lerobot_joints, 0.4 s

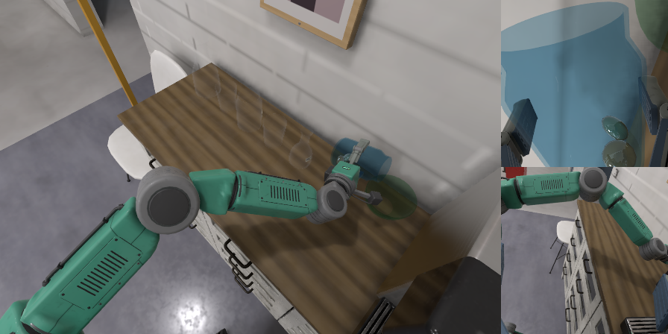R joints 95 67 130 125 146 49 -24, 323 -162 352, 5 98 -21, 100 -3 6, 116. L joints 113 14 39 66 35 45 41, 848 272 108, 94 26 -22, -12 -34 -93, 87. Torso joints 219. Base. Camera 371 100 698, 30 46 -84, 82 -57 -1
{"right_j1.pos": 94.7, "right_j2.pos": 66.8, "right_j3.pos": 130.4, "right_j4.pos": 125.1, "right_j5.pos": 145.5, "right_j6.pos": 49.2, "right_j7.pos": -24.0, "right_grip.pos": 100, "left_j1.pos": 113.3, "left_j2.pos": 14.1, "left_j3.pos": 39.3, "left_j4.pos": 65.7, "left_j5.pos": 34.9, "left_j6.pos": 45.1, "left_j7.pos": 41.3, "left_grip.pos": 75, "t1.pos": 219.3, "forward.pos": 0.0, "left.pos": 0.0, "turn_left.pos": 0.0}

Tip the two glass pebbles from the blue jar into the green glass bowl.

{"right_j1.pos": 94.7, "right_j2.pos": 66.8, "right_j3.pos": 130.5, "right_j4.pos": 125.1, "right_j5.pos": 145.6, "right_j6.pos": 49.1, "right_j7.pos": -24.1, "right_grip.pos": 100, "left_j1.pos": 112.9, "left_j2.pos": 13.5, "left_j3.pos": 39.1, "left_j4.pos": 64.6, "left_j5.pos": 35.3, "left_j6.pos": 45.4, "left_j7.pos": 40.7, "left_grip.pos": 67, "t1.pos": 219.3, "forward.pos": 0.1, "left.pos": -0.2, "turn_left.pos": 0.0}
